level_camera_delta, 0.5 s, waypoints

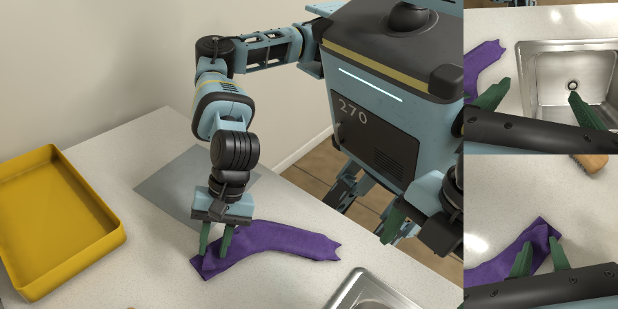R -39 522 342, -21 91 -35, -97 -22 -1, 30. L 251 366 211, 0 100 0, 49 0 -87, 101. Base. Camera 1463, 0 64 77, 100 0 0

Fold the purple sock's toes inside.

R482440566506538480500 L478540559500467500475 B500500500
